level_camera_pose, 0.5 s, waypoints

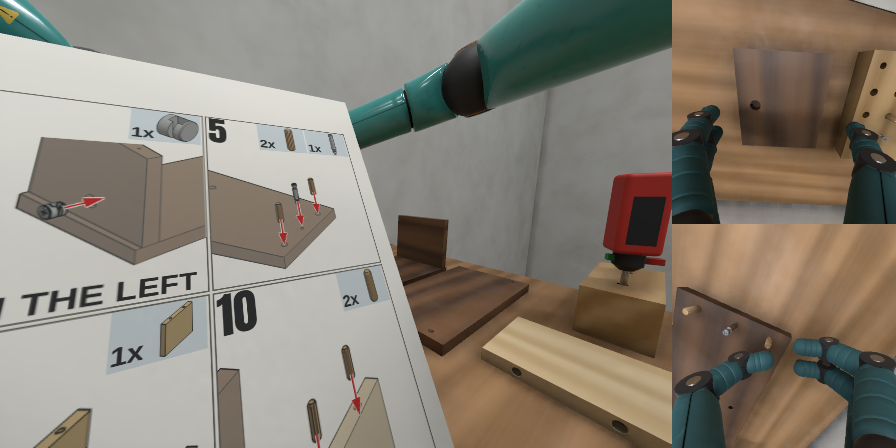R -58 149 471, 1 100 0, -89 1 46, 17, tips 0 -18 129, 12 16 131, -12 16 131. L -248 130 250, 0 100 1, -81 0 -59, 126, tips 0 75 145, 12 -74 147, -12 -74 146. Base. Camera 201, 0 14 99, 100 0 0
R486537368501600500411501546017t500500500i500500500m500500500 L438532312500600501419500441126t500500500i500500500m500500500 B500500500

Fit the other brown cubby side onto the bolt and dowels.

L439546312500600501419500441126
